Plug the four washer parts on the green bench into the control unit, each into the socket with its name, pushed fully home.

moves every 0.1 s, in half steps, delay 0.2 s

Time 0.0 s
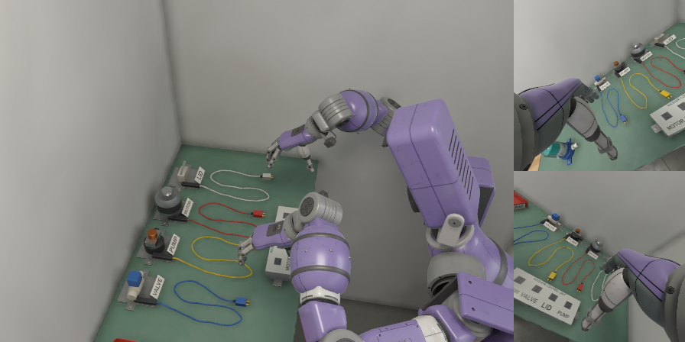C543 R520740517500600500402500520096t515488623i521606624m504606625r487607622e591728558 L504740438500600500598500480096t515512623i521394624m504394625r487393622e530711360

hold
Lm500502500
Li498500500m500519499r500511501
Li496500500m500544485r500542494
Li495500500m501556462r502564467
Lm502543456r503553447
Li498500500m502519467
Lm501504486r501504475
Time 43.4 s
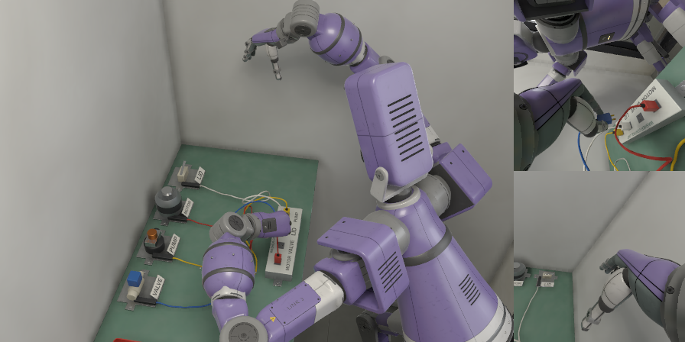C543 R500688563493599510425488565096t515488623i521606624m504606625r487607622e580690551 L511764482511566574401511504005t515469624i516442625m506455563r490457555e490733378

L506560507509508508500
L501542503
L500520500t504463483i507536480
L500508500
hold
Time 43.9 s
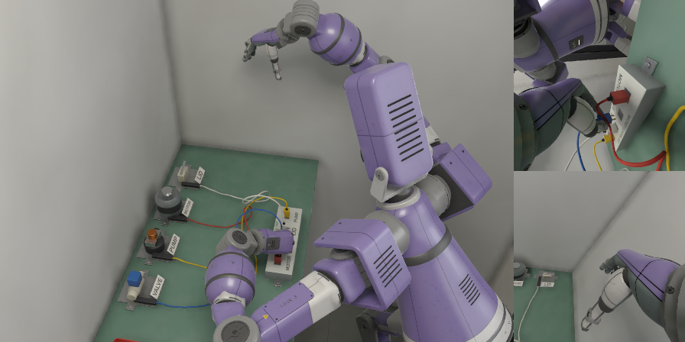C543 R500688563493599510425488565096t515488623i521606624m504606625r487607622e580690551 L513779485514557581401499517005t515469624i516442625m506455563r490457555e488738381

hold
L500502500
L501506498
L503506497
L503506499
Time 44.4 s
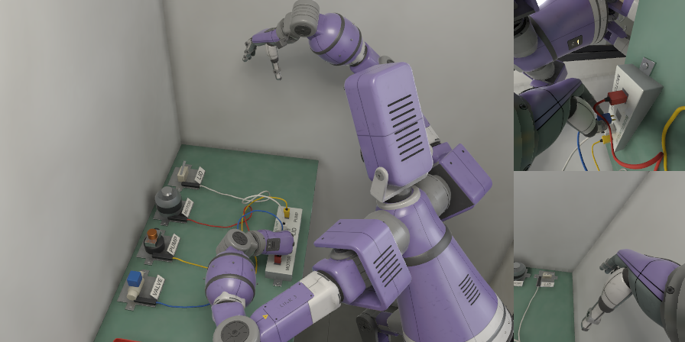C543 R500688563493599510425488565096t515488623i521606624m504606625r487607622e580690551 L513780485513557581401499517005t514468624i516441626m506455563r490457555e488738381

L501506498
L500508500
L500508500
L500508500
hold
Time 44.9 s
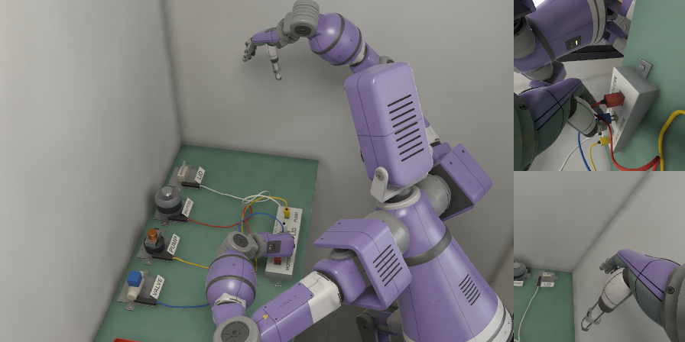C543 R500688563493599510425488565096t515488623i521606624m504606625r487607622e580690551 L514781485513557581401499517005t514468624i516441626m506455563r490457555e488738381

hold
hold
hold
L497508503498500495500
L492512503498498490500
L488516503498496488500e496506509
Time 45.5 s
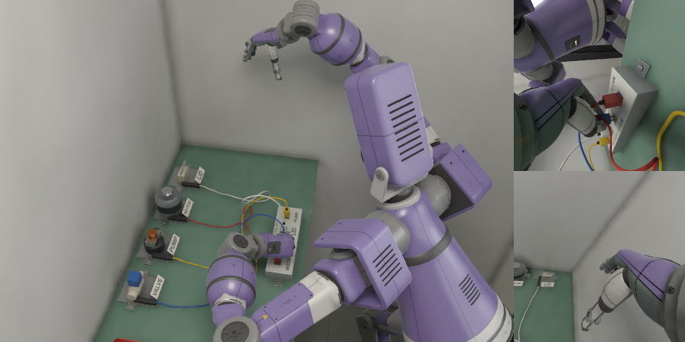C543 R500688563493599510425488565096t515488623i521606624m504606625r487607622e580690551 L514782485513557581401499517005t513468624i516441626m506455563r490457555e488739381

L487520505498496490500e494502508
L486520507
L489524506i508539479
L491524505
L494524504
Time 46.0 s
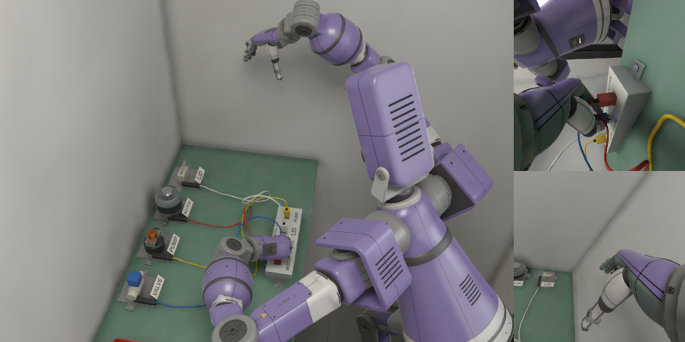C543 R500688563493599510425488565096t515488623i521606624m504606625r487607622e580689551 L512784485517557581401508515003t510465623i516439626m506455563r490457555e487739382

L494524504
hold
hold
hold
L499508502t510471487i508538481r500500501
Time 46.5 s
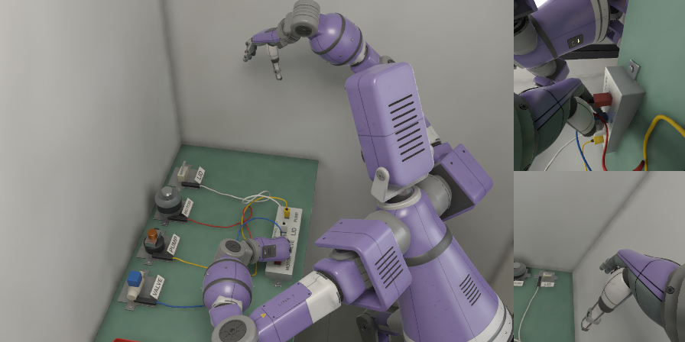C543 R500688563493599510425488565096t515488623i521606624m504606625r487607622e580689551 L512786485517557581401508515003t508464622i515438627m506455563r490457555e487740382

L503500499t508486495i504522491m500501505r500501505
L503500499t507504501i501501498m500501509r500502508
L501498498t506510502i500493499m500501506r500501507
L498486490t506510501i500492499m500500504r500501506
L495468481t503509501i499492500m500500504
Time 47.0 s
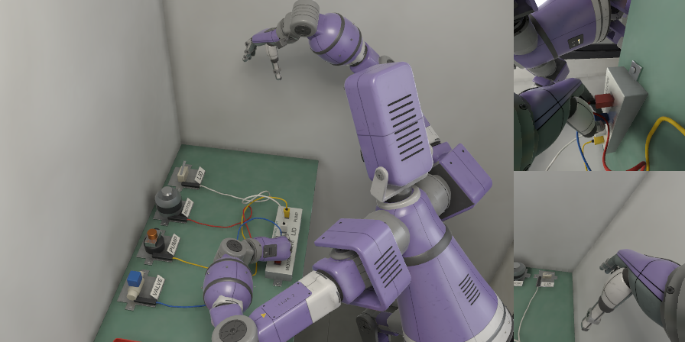C543 R500688563493599510425488565096t515488623i521606624m504606625r487607622e580690551 L513785485516557580401507515006t512468623i516438626m506456569r490459561e487739382

L494442469t500503500i499497500m500500505
L492422457
L491408450i500501500
L491404450
L492414457i500501500
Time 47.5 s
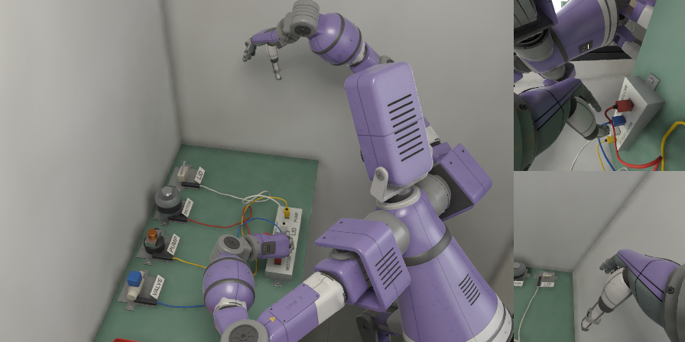C543 R500688563493599510425488565096t515488623i521606624m504606625r487607622e580689551 L511772477516557580401507514018t515476624i515430625m506457574r490459566e492733375

L493430465t500499500i500501500
L497452477
L497470486
L499484493
hold
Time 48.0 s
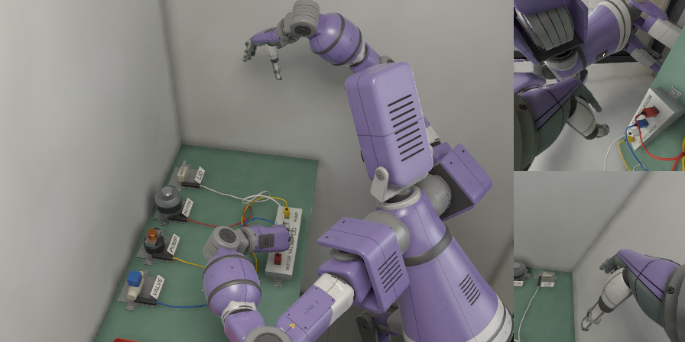C543 R500688563493599510425488565096t515488623i521606624m504606625r487607622e580689551 L510754468516557580401507515017t515475624i515430625m506457575r490459566e501724367

hold
hold
hold
hold
hold
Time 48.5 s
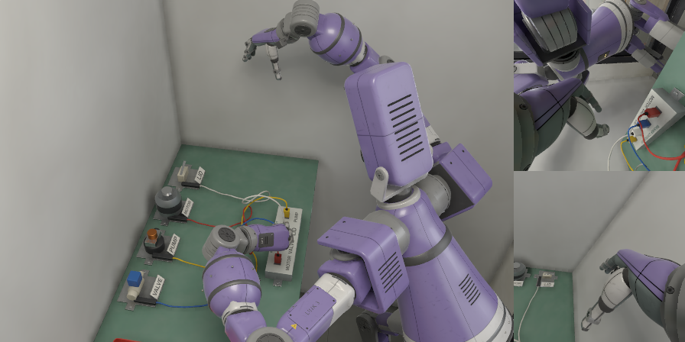C543 R500688563493599510425488565096t515488623i521606624m504606625r487607622e580689551 L509753467516557580401507515016t515475624i515431625m506456575r490459566e502724366

hold
hold
hold
hold
hold
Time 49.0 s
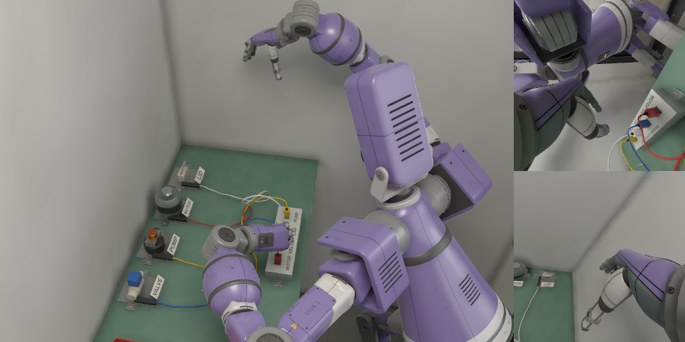C543 R500688563493599510425488565096t515488623i521606624m504606625r487607622e580689551 L509753467516557580401507515016t515475624i515431625m506456575r490459566e501724366

done
